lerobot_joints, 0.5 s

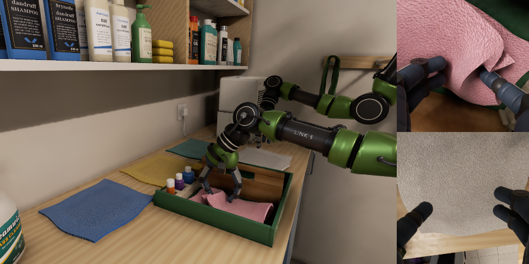R joints 15 14 89 42 -104 94, 549 -270 82, 0 1 -100, -14 -99 -1, 71, tips 0 -45 145, 12 44 147, -12 43 146. L joints -14 9 88 -20 -63 -148, 576 131 34, -2 -1 -100, 97 26 -2, 40, tips 0 29 145, 12 -28 146, -12 -28 146. Torso joints 757. Base. Camera 371 696 386, 43 -86 -27, -89 -45 2
{"right_j1.pos": 14.7, "right_j2.pos": 14.3, "right_j3.pos": 89.0, "right_j4.pos": 41.7, "right_j5.pos": -104.2, "right_j6.pos": 93.6, "right_grip.pos": 56, "right_thumb_x.pos": 0.0, "right_thumb_y.pos": -44.6, "right_thumb_z.pos": 145.1, "right_index_x.pos": 11.5, "right_index_y.pos": 43.9, "right_index_z.pos": 146.7, "right_middle_x.pos": -11.5, "right_middle_y.pos": 43.4, "right_middle_z.pos": 146.5, "left_j1.pos": -13.9, "left_j2.pos": 9.3, "left_j3.pos": 87.9, "left_j4.pos": -19.8, "left_j5.pos": -63.1, "left_j6.pos": -147.5, "left_grip.pos": 31, "left_thumb_x.pos": 0.0, "left_thumb_y.pos": 29.0, "left_thumb_z.pos": 145.4, "left_index_x.pos": 11.5, "left_index_y.pos": -27.7, "left_index_z.pos": 146.2, "left_middle_x.pos": -11.5, "left_middle_y.pos": -27.7, "left_middle_z.pos": 146.3, "t1.pos": 756.5, "forward.pos": 0.0, "left.pos": 0.0, "turn_left.pos": 0.0}

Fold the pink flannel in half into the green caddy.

{"right_j1.pos": 14.7, "right_j2.pos": 14.4, "right_j3.pos": 88.8, "right_j4.pos": 41.6, "right_j5.pos": -104.2, "right_j6.pos": 93.6, "right_grip.pos": 57, "right_thumb_x.pos": 0.0, "right_thumb_y.pos": -44.9, "right_thumb_z.pos": 145.1, "right_index_x.pos": 11.5, "right_index_y.pos": 43.5, "right_index_z.pos": 146.5, "right_middle_x.pos": -11.5, "right_middle_y.pos": 43.7, "right_middle_z.pos": 146.5, "left_j1.pos": -13.8, "left_j2.pos": 9.5, "left_j3.pos": 87.1, "left_j4.pos": -19.7, "left_j5.pos": -62.8, "left_j6.pos": -147.5, "left_grip.pos": 31, "left_thumb_x.pos": 0.0, "left_thumb_y.pos": 29.0, "left_thumb_z.pos": 145.3, "left_index_x.pos": 11.5, "left_index_y.pos": -27.9, "left_index_z.pos": 146.1, "left_middle_x.pos": -11.5, "left_middle_y.pos": -27.9, "left_middle_z.pos": 146.2, "t1.pos": 756.5, "forward.pos": 0.0, "left.pos": 0.0, "turn_left.pos": 0.0}
